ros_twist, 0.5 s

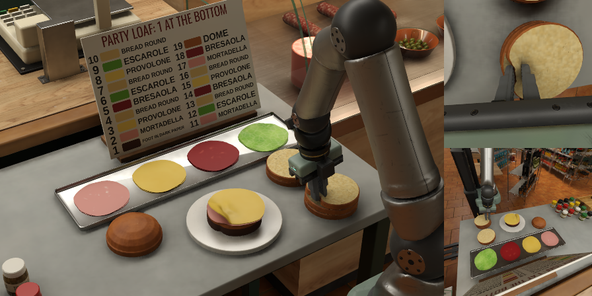R -35 -364 47, -17 0 -98, -98 0 17, 10. Camera 820 605 1070, -43 -69 -58, -84 53 -1

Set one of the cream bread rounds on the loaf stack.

twist: {linear: {x: -0.003, y: 0.000, z: 0.019}, angular: {x: 0.00, y: 0.00, z: 0.00}}
gripper: {position: 0.010}
